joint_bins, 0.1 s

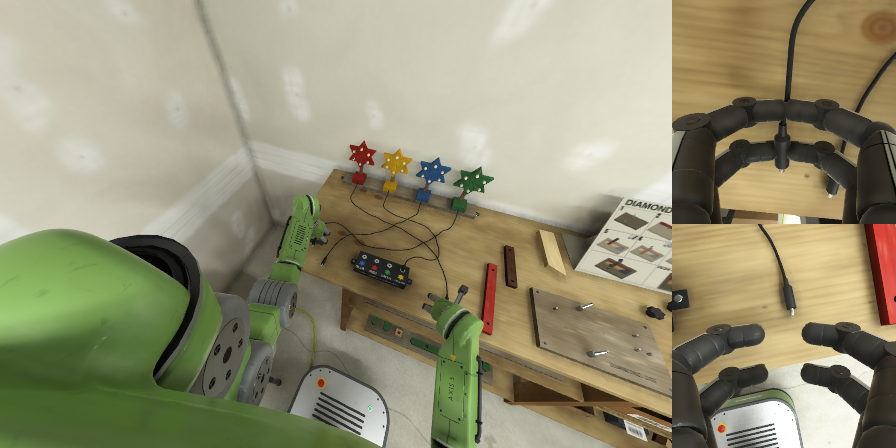R joints -7 -34 33 106 142 89 -100, 453 -204 71, 52 -14 -84, -18 -98 6, 26, tips 18 -21 131, 18 21 130, -18 21 130, -18 -21 131. L joints 14 -3 49 49 151 100 -129, 566 310 35, 21 3 -98, 9 -100 -1, 0, tips 19 6 130, 18 -5 130, -18 -12 129, -18 10 129. Torso joints 783. Base. Camera 103 30 804, 58 24 -78, 38 -92 0

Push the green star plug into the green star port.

128 128 128 128 128 128 128 53 128 128 128 128 128 128 128 128 128 128 128 128 123 116 131 143 130 120 143 0 128 128 128 128 128 128 128 128 128 128 128 128 128 128 128 128
